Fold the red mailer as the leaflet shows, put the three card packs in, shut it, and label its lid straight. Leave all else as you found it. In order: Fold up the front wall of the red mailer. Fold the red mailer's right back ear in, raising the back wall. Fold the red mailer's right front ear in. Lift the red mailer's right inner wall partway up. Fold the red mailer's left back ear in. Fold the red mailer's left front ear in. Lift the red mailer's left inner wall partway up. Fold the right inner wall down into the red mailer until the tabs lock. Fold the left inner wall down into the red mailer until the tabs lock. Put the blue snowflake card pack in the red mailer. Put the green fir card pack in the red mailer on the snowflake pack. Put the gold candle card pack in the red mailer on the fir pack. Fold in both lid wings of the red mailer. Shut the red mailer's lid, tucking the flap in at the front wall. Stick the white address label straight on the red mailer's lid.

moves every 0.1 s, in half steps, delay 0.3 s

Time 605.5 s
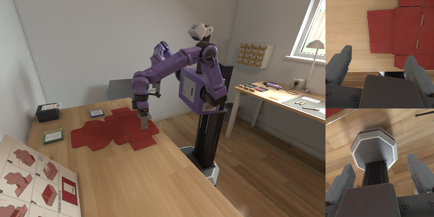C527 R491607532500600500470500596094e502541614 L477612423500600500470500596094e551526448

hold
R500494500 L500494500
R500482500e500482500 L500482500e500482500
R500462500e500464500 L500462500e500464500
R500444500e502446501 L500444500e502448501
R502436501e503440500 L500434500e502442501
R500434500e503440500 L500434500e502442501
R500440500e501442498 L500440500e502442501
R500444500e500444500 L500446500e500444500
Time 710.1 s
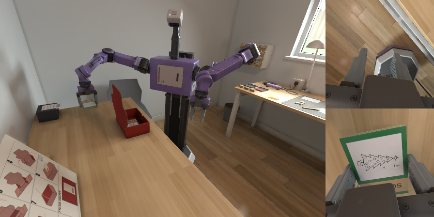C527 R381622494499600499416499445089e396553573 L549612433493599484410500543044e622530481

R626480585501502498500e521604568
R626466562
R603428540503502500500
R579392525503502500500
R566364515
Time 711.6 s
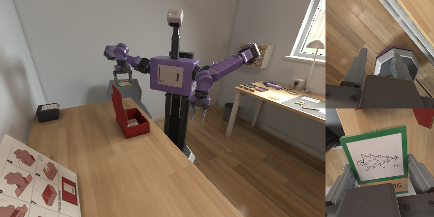C527 R437594510499600501414500449089e398550584 L550612433493598484410501543044e622530481

R548584403497502498500e518488376
R559548379e536478357
R569522362e552478349
R574510353498502499500e566484347
R572504359e573492360
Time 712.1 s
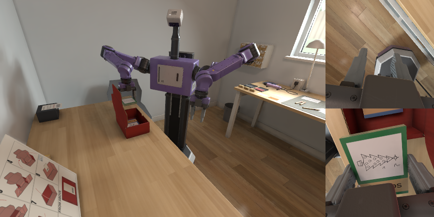C527 R445617494500600501414500450089e398547565 L549612434493598484410501543044e622530481

R556502397498502499500e558500401
hold
R514500478
hold
hold
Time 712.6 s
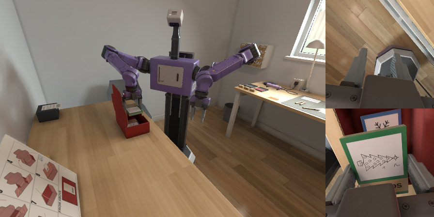C527 R457618470500600501413500451089e410544536 L550613433493598484410501543044e622530482

hold
hold
R490536493
R480570487
R480596487e493548480
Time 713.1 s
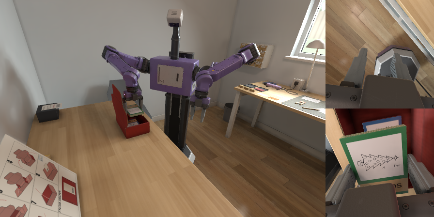C527 R459619467500600500413500451089e412544534 L549612434493598484410501543044e622530482

R486594492e494548481
R494580498e496540485
R497564500e498530489
R500548500e499524492
R500536500e499522492
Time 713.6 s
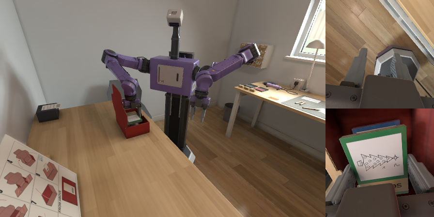C527 R456632465500600501413501451089e411550531 L549613433493598484410501543044e622530482

R500522500e501510496
Re498508499
R500504500499502502500
hold
hold
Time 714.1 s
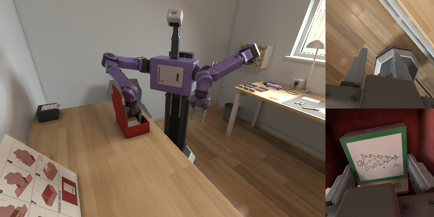C527 R456641465500600500413501451089e411555529 L549613433493598484410500543044e622530481

hold
hold
R500498500500500500505 L527486465
R502490501 L556474429e525526504
R503448502 L580464398e530534503
R508402506 L590462388e525534496
